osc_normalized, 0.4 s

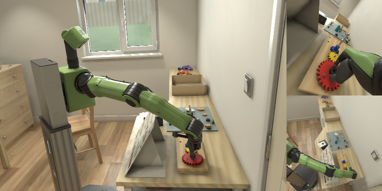R 357 -632 66, 0 0 -100, 77 64 0, 12, tips 14 29 124, 16 66 125, 6 45 70, -10 42 61. Base. Camera -389 -1362 737, 52 79 -32, 82 -57 -6

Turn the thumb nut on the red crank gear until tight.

[0.000, 0.000, 0.000, 0.000, 0.000, 0.000, 0.70, -0.088, -0.001, 0.003, 0.075, -0.003, 0.001, 0.000, 0.000, 0.000, 0.000, 0.000, 0.000, 0.000, 0.000, 0.000]
